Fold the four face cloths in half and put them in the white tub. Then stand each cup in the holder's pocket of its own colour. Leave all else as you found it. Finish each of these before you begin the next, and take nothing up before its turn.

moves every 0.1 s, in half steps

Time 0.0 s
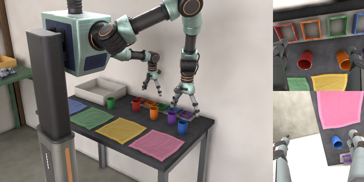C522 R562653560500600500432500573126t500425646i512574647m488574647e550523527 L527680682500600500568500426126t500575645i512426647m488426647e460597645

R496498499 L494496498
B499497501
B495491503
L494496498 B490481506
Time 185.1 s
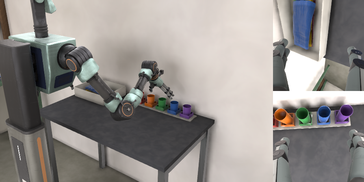C522 R537666641533585542580500439126t500425646i512574647m488574647e483654556 L399670711534586537448550431126t500575646i512426647m488426647e334667645

R450490474
R455492476
R460496480
R467498485
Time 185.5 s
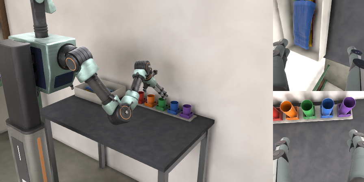C522 R528665637533585542580500439126t500425646i512574647m488574647e481655549 L399670711534586537448550431126t500575646i512426647m488426647e334667645

R475498488
R486498492
hold
R498498499
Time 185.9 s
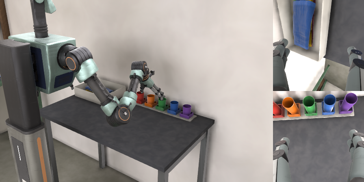C522 R524665635532585542580500439126t500425646i512574647m488574647e480655547 L399670711534586537448550431126t500575646i512426647m488426647e334667645

hold
hold
hold
hold
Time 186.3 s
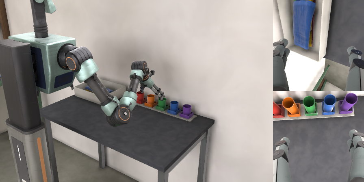C522 R525665635532585542580500439126t500425646i512574647m488574647e480655547 L399670711534586537448550431126t500575646i512426647m488426647e334667645

hold
hold
hold
hold
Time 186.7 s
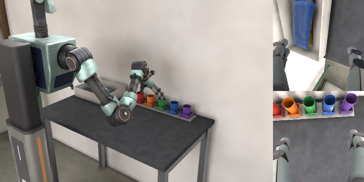C522 R525665635532585542580500439126t500425646i512574647m488574647e480655547 L399670711534586537448550431126t500575646i512426647m488426647e334667645

done
